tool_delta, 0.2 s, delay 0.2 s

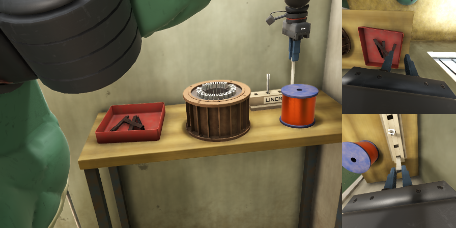R 404 316 1073, 0 100 0, -7 0 100, 15. L -273 284 918, 0 100 0, -99 0 17, 30. Base. Camera 492, -4 42 91, 99 10 0

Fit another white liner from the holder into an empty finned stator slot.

R541486421500501462498 L500500500 B500500500
